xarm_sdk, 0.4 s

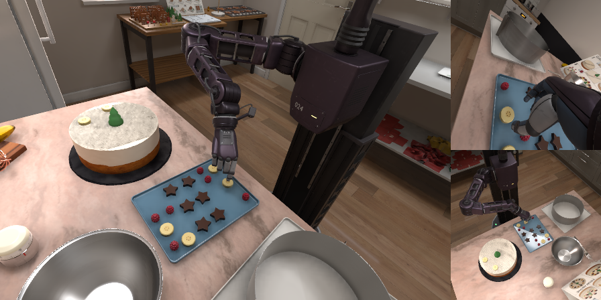R 414 20 61, 1 3 -100, 45 89 3, 26, tips 13 13 104, 13 66 105, 5 36 62, -8 34 55, -18 33 50. Base. Camera 705 366 527, -47 -59 -66, -83 54 11
arm.set_servo_cartesian([414.2, 20.2, 60.9, 178.1, 0.0, 153.2])
arm.set_gripper_position(270)
arm.move_thumb(12.6, 13.0, 104.2)
arm.move_index(13.0, 65.9, 105.2)
arm.move_middle(5.3, 36.5, 62.1)
arm.move_ring(-8.1, 34.1, 55.2)
arm.move_little(-18.0, 32.7, 49.8)
base.move(0.0, 0.0, 0.0)

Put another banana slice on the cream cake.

arm.set_servo_cartesian([407.8, 24.2, 31.8, 178.1, 0.0, 153.2])
arm.set_gripper_position(268)
arm.move_thumb(12.8, 13.6, 104.2)
arm.move_index(13.1, 66.1, 105.2)
arm.move_middle(5.3, 36.5, 61.4)
arm.move_ring(-8.1, 34.1, 54.6)
arm.move_little(-17.8, 32.8, 49.9)
base.move(-0.1, 0.0, 0.0)
